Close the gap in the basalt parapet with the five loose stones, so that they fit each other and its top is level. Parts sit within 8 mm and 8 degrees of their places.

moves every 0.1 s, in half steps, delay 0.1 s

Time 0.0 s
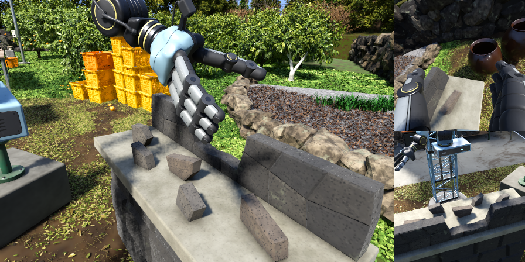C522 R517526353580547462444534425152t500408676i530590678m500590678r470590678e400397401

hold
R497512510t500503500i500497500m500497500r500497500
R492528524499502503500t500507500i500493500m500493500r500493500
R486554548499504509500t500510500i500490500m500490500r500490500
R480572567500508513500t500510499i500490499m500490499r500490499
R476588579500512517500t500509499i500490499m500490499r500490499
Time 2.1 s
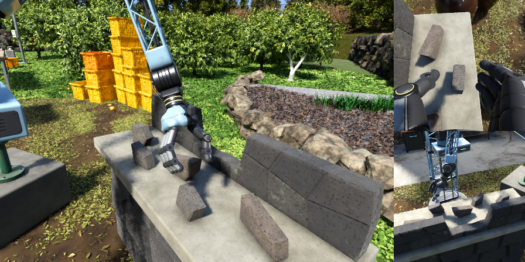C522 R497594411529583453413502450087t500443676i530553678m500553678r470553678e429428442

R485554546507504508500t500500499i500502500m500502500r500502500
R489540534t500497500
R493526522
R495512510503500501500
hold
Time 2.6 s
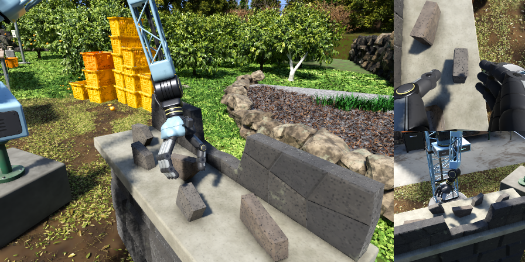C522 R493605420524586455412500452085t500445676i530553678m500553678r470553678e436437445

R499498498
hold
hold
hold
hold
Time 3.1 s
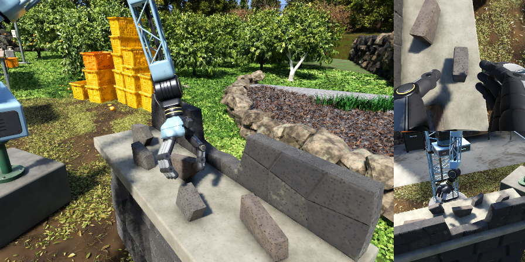C522 R493605421524587456412500452085t500444676i530553678m500553678r470553678e436437445

hold
R505522490t500503500i500497500m500497500r500497500
R508546480t500506500i500494500m500494500r500494500
R512572474t500509500i500490500m500490500r500490500
R513582476t500511500i500489500m500489500r500489500
R511582477t500512500i500488500m500488500r500488500
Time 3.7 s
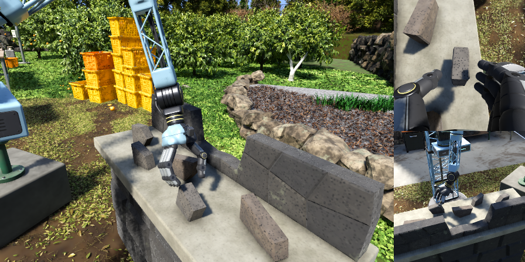C522 R495613418524587456412500452075t500449676i530548678m500548678r470548678e440443448

R508574482t500512500i500488500m500488500r500488500
R505558485t500512500i500490500m500499500r500499500e512560538
R505542492t500503499i500499500m500499500r500499500e505546530
R505522496t500512497i500495499m500495499r500495499e501526519
Rt500520493i500489497m500488497r500488497
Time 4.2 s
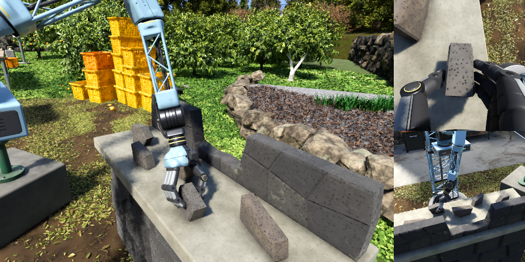C522 R497629413524586456412500453055t500461676i530538679m500539678r470539678e446459456

R500500500500500500500t500522493i500487497m500487497r500487497
Rt500524493i500484497m500484497r500484497
hold
Ri500485497m500485497
hold
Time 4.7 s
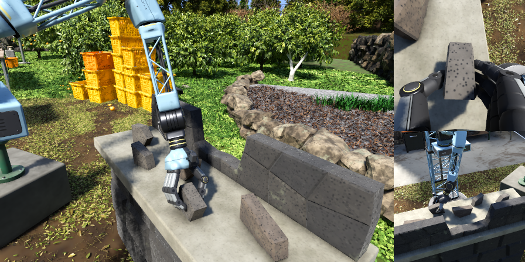C522 R497630413524586455412500453052t500462675i530537678m500537678r470537678e446461457

hold
R500486500
R501470502
R501444504499498498500
R502422510499494498500
R502406523497478499500
R503394537498462501500
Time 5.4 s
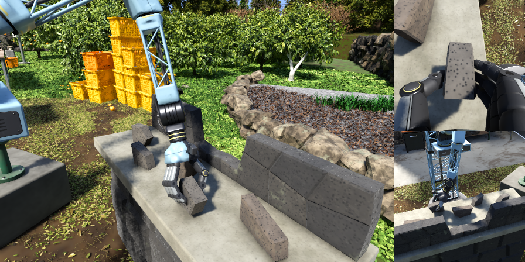C522 R497622414525586456413500451052t500461675i530537678m500537678r470537678e443453453

R505404549497450499500
R507420555499446498500e409456542
R505450547497454499500e416486561
R503466537497466499500e436500551
R502478523497476499500e464502528
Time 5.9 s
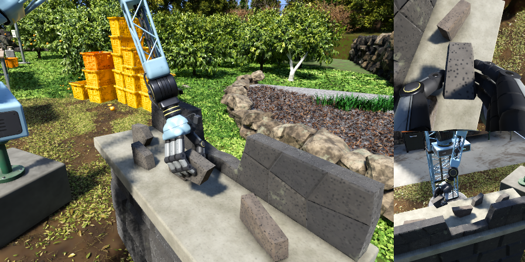C522 R499603424539586467435500424052t500461675i530536678m500537678r470537678e424438459

R502482518499480498500e487490499
R501482521499480498500e507476468
R501482521499478498500e519472453
R505480526499472498500e525468440
R506480534499464498500e531466427
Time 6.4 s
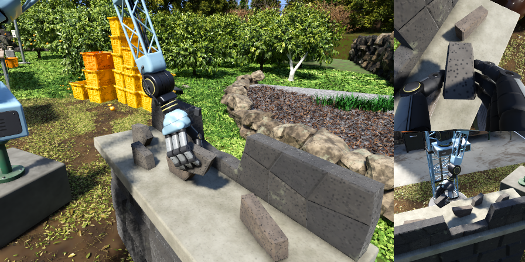C522 R500599431546585475455499411052t500461676i530536678m500537678r470537678e422434457

R507478542501456497500e534468419
R509480548501448497500e537472416
R509482554501442497500
R513484557501436497500
R513484557501434497500
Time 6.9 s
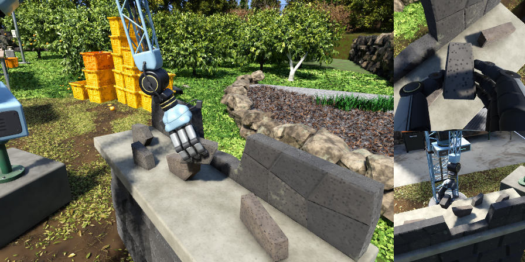C522 R503596443553584495492499400052t500461676i530536678m500537678r470537678e430427440

R514486557501432497500
R514488557501434497500
R516488554503434497500
R514490550504438499500
R513490546504440499500
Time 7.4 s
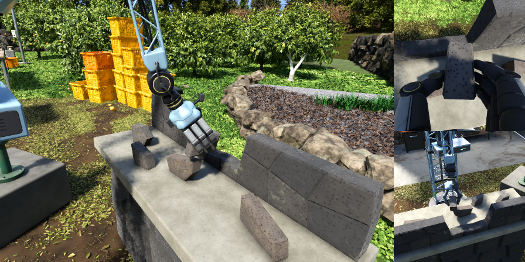C522 R506595458549583525547498412052t500461676i530536678m500537678r470537678e442427418

R513490546502444499500
R512490545504446499500
R511490543504448499500
R513490542504448499500
R513490542502450499500
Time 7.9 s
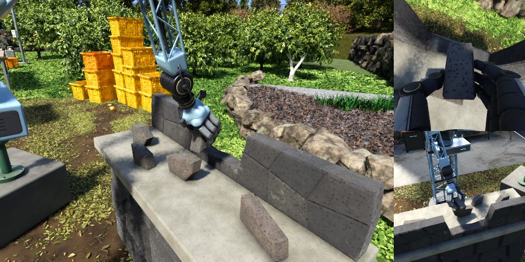C522 R509594471533583546582499443052t500461676i530536678m500537678r470537678e455434395

R514492544503450501500
R517492545504450500500
R517490547504450500500e558620396
R517490553504448500500e552620434
R516492567504442500500e550618475
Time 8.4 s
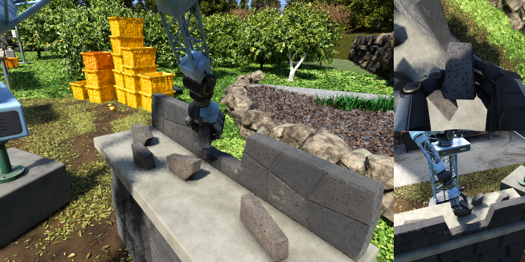C522 R512593482511582556598499482052t500461676i530536678m500537678r470537678e469455368

R521498573505438502500e548612514
R520502578507438502500e545606547
R518510579505442502500
R515518571504452500500
R515528558503460501500
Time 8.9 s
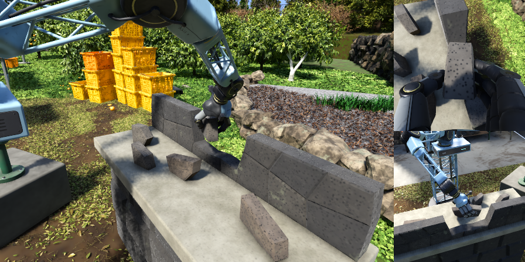C522 R516595501479580556594501533052t500461676i530536678m500537678r470537678e480482373

R511532543502470499500
R507534530502478499500
R504530516502486499500
R503522508502490499500
R501508502
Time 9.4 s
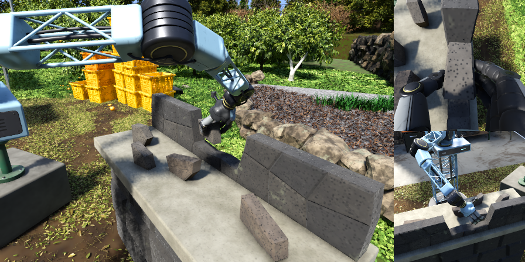C522 R518604511465579550583501556052t500461676i530536678m500537678r470537678e484501388

hold
hold
hold
hold
R499494498
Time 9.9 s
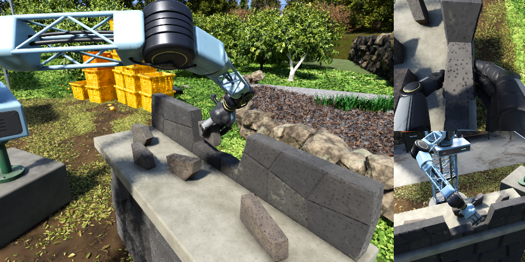C522 R518606511464579550581500558052t500461676i530536678m500537678r470537678e484502389

hold
R499492498
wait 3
R500496500
R495504504
R491516510501500502500
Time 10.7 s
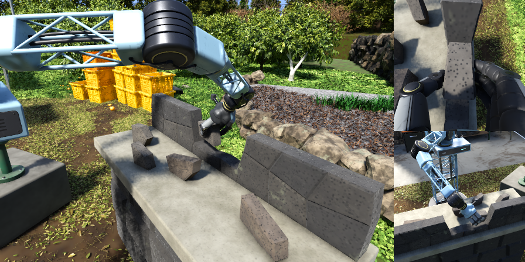C522 R518606512464579550581500558052t500461676i530536678m500537678r470537678e484502389

R487526516
R485530518
R485526518500498500500e501524515
R488524513
R493516509
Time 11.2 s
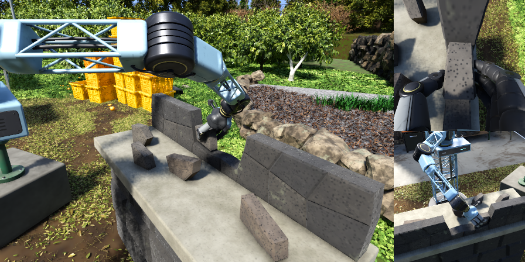C522 R515613515463579549581501559052t500461676i530536678m500537678r470537678e484508393

R494508507
R495500504
R497496499
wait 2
R497502499t500513498i500492499m500493499r500492499
Rt500499500i500499500m500499500r500499500
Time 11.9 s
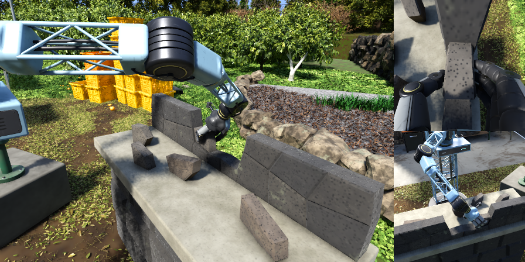C522 R514617517463579549581501559052t500461676i530536678m500537678r470537678e484510394

R497504499i500501500m500501500r500501500
hold
Rt500500499i500501500m500501500r500501500
Rt500499500i500501500m500501500r500501500
R500500500t500495500i500505500m500505500r500505500
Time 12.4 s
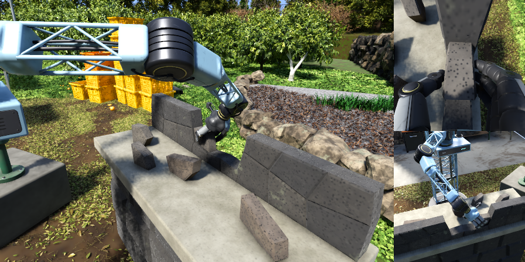C522 R513617517463579549581501559056t500459675i530539678m500539678r470539678e484510394

Rt500491501i500509500m500509500r500509500
Rt500488500i500511500m500511500r500510500
Rt500488500i500511500m500511500r500511500
R503500501t500492500m500507500r500507500
hold
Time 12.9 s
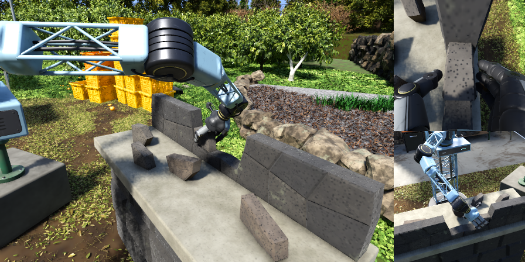C522 R513617517463579549581501559081t500447676i530551679m500551678r470551678e484510394

hold
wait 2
R498472501
R498442501
R495406498
R485394493500496500500e495432476
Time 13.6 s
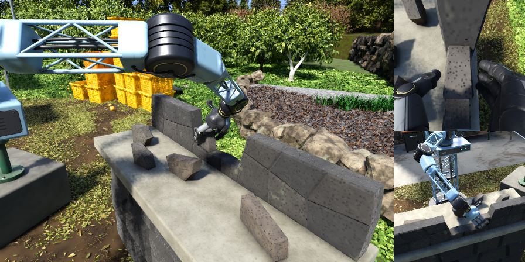C522 R514612517463579549581501559085t500445676i530553678m500553678r470553678e484507394

R456398480500492500500
R426422466500490500500
R397458453501486502500
R385492449499484503500e489458440
R380520446499484503500e492478443
